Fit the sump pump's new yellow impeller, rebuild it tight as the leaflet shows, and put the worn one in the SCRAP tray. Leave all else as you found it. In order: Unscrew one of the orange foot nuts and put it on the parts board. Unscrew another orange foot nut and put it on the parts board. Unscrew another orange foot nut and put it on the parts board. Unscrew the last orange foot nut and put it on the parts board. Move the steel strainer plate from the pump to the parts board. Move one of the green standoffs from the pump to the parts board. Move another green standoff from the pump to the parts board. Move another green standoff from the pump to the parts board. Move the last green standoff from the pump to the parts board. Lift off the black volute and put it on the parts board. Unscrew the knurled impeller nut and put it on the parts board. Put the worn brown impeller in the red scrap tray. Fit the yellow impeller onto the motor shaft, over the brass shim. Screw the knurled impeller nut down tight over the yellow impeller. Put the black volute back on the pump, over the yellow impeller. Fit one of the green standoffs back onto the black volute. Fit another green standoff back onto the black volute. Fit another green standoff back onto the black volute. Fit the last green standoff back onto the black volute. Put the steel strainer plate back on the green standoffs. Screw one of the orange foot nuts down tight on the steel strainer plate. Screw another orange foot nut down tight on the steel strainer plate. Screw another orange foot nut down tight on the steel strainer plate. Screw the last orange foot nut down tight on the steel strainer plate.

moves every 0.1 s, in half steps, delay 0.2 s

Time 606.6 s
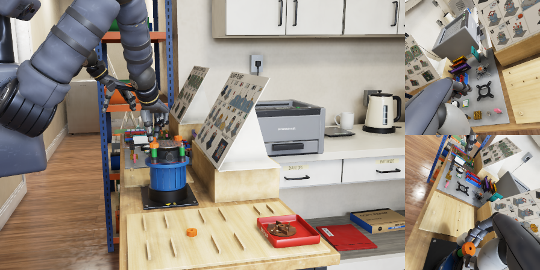C512 R463565554502600504521496598018t512529624i524562626m506563625r490543556l478542551e459465468 L423553627500600500415500448096t515512623i521394624m504394625r487393622l472396602e332538638

R500500500500520500500
R499498502500520500500
R499498502500520500500
R499500502500526500500t508513496m500495498
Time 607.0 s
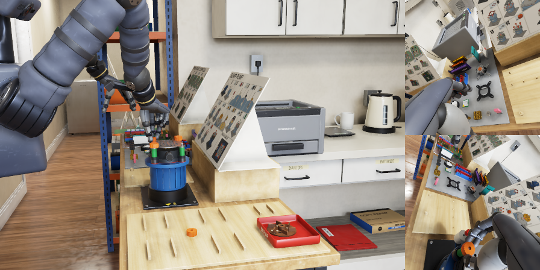C512 R463565553502600503535496593018t512529624i524563625m506562625r490543556l478542551e462467467 L423553627500600500415500448096t515512623i521394624m504394625r487393622l472396602e333538638

R499500502500554500500
R499500502501588498500e493504557
R500500503501606498500e509526576
R500500503500610500500e527550583
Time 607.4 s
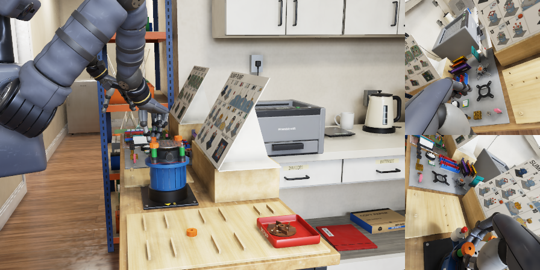C512 R463565554503600503564496577018t513529624i524562625m507563625r490543556l478542551e462468474 L423553627500600500415500448096t515512623i521394624m504394625r487393622l472396602e332538638

R502500501500610500500e524560586
R502500501499610502500
R500500500499610502500
R499500502500606500500t509514497
